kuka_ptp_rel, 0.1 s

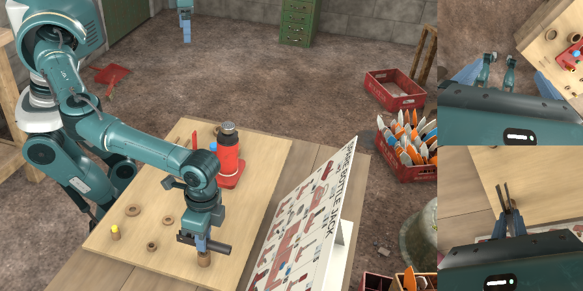R joints 69 76 -68 39 -95 87 -7, 370 -722 84, 0 -1 -100, 50 87 0, 15. L joints 120 4 -98 82 -59 89 -105, 413 -54 287, 0 0 -100, 0 -100 0, 110. Torso joints 400. Base. Camera 296 -1338 828, 14 78 -61, 99 -17 0

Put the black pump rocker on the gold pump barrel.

R: PTP_REL {A1 0.82, A2 0.36, A3 0.16, A4 0.59, A5 -0.54, A6 0.86, A7 0.25}
R: GRIP(0.4)
L: PTP_REL {A1 0.02, A2 0.09, A3 0.01, A4 0.12, A5 0.00, A6 -0.03, A7 0.03}
